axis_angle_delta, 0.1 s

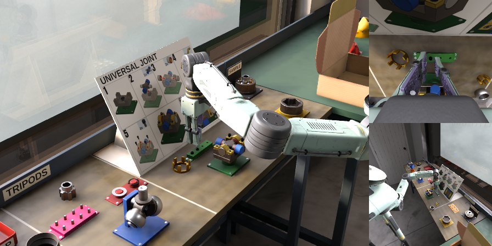R 754 -98 60, -1 0 -100, -42 -91 0, 17. Base. Camera 517 1250 876, 17 -86 -49, -98 -20 0

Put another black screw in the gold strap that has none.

position: 0.0 0.0 -1.2; rotation: -0.27 -0.81 -0.52 1.0
